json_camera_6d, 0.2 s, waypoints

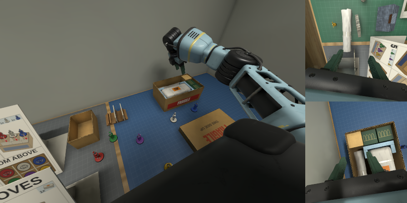R 178 -203 654, 40 50 77, 41 65 -64, 54. L -699 329 110, 0 69 72, -19 -71 68, 67. Base. Head -26 46. Camera 503, 0 -70 -72
{"right": {"position": [0.178, -0.203, 0.654], "rotation": [0.818, -0.573, -0.058, 0.412, 0.652, -0.636], "gripper": 0.054}, "left": {"position": [-0.699, 0.329, 0.110], "rotation": [-0.982, 0.141, -0.129, -0.191, -0.709, 0.678], "gripper": 0.067}, "base": [0.000, 0.000, 0.000], "head": [-0.451, 0.800]}

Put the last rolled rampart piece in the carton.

{"right": {"position": [0.178, -0.203, 0.655], "rotation": [0.818, -0.573, -0.060, 0.412, 0.654, -0.634], "gripper": 0.054}, "left": {"position": [-0.760, 0.407, 0.096], "rotation": [-0.901, 0.312, -0.301, -0.434, -0.652, 0.622], "gripper": 0.059}, "base": [0.000, 0.000, 0.000], "head": [-0.451, 0.800]}
